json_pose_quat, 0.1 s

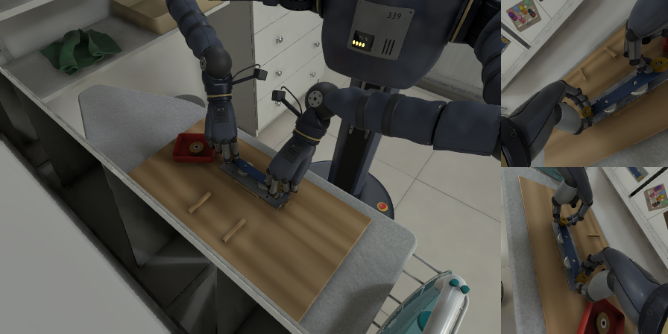R 441 -218 933, -1 0 -100, 82 57 -1, 18, tips 14 31 123, 24 63 125, 6 65 125, -10 40 61, -21 40 55. L 473 -57 933, 0 0 -100, -98 21 0, 18, tips 16 -30 124, 24 -63 125, 6 -63 125, -9 -40 61, -21 -40 55. Base. Camera 859 129 1536, -52 -36 -78, -52 85 -5
{"right": {"position": [0.441, -0.218, 0.933], "rotation": [0.003, -0.464, -0.886, 0.002], "gripper": 0.018, "thumb": [0.014, 0.031, 0.123], "index": [0.024, 0.063, 0.125], "middle": [0.006, 0.065, 0.125], "ring": [-0.010, 0.040, 0.061], "little": [-0.021, 0.040, 0.055]}, "left": {"position": [0.473, -0.057, 0.933], "rotation": [0.000, -0.630, 0.777, 0.003], "gripper": 0.018, "thumb": [0.016, -0.030, 0.124], "index": [0.024, -0.063, 0.125], "middle": [0.006, -0.063, 0.125], "ring": [-0.009, -0.040, 0.061], "little": [-0.021, -0.040, 0.055]}, "base": [0.000, 0.000, 0.000]}

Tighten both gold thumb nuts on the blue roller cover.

{"right": {"position": [0.441, -0.217, 0.934], "rotation": [0.003, -0.611, -0.792, 0.002], "gripper": 0.003, "thumb": [0.017, 0.043, 0.121], "index": [0.023, 0.057, 0.123], "middle": [0.006, 0.056, 0.122], "ring": [-0.010, 0.041, 0.058], "little": [-0.021, 0.040, 0.053]}, "left": {"rotation": [-0.001, -0.493, 0.870, -0.001], "gripper": 0.003, "thumb": [0.016, -0.043, 0.120], "index": [0.023, -0.056, 0.123], "middle": [0.006, -0.057, 0.122], "ring": [-0.010, -0.040, 0.058], "little": [-0.021, -0.040, 0.053]}}
